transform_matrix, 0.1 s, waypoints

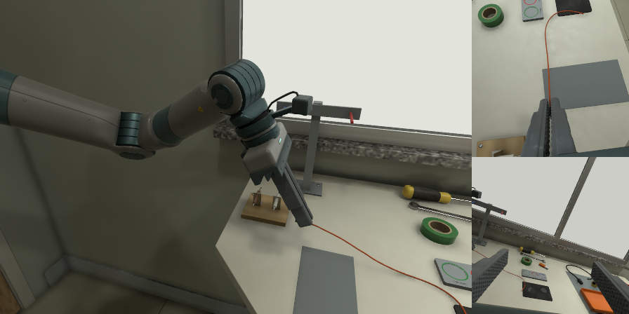R 507 -449 287, 87 49 -7, 49 -83 25, 128. L 655 -52 83, 35 -34 -87, -70 -72 0, 4. Camera 364 -347 407, 41 79 -46, 89 -46 0
right matrix: -0.063 0.493 0.868 0.507 0.249 -0.834 0.492 -0.449 0.966 0.247 -0.070 0.287; gripper: 0.128
left matrix: 0.625 -0.696 0.353 0.655 -0.605 -0.718 -0.345 -0.052 0.494 0.002 -0.870 0.083; gripper: 0.004

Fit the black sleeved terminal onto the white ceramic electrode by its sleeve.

right matrix: -0.063 0.492 0.868 0.508 0.251 -0.834 0.491 -0.449 0.966 0.249 -0.071 0.287
left matrix: 0.603 -0.746 0.281 0.613 -0.598 -0.657 -0.460 0.002 0.528 0.109 -0.842 0.078; gripper: 0.000
